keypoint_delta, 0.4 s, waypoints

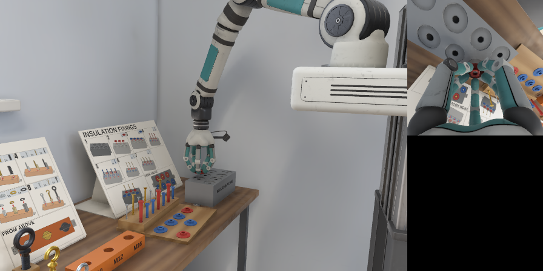R -5 317 1228, 0 100 0, -69 0 -73, 25, tips 0 -20 145, 21 -7 146, 13 17 146, -13 17 146, -20 -7 146. Base. Camera 432, 0 15 99, 100 -3 0

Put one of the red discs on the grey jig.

R499524498490499489510499510t500502499i494503497m496496498r504495497l506503497 B500500500
